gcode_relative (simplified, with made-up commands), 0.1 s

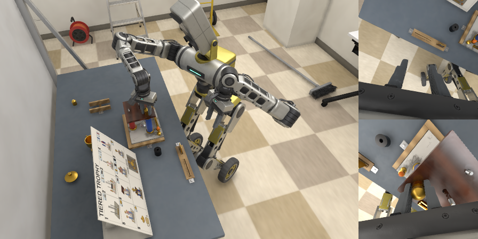R 406 -59 167, 1 0 -100, 42 -91 0, 24. L 334 288 293, 28 -9 -95, -29 -96 0, 42. Base. Camera 943 733 1106, -47 -49 -73, -69 72 -4

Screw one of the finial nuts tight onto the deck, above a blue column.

T1 G91 G1 X0.1 Y0.5 Z-0.1 A0.0 B0.1 C-12.2 S0.0
